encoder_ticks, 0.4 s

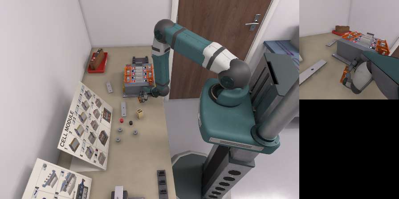R joints 30 74 113 -54 44, 500 -216 25, 45 22 -86, 44 -90 0, 0, tips 18 35 106, 18 56 108, 7 45 63. Torso joints 845. Base. Camera 244 579 936, 16 -65 -74, -97 -22 -1
2391,2890,3336,1437,2548,0,18,35,106,18,56,108,7,45,63,845,0,0,2048

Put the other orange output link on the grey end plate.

2393,2859,3357,1447,2549,0,18,40,104,19,52,106,7,45,63,845,0,0,2048
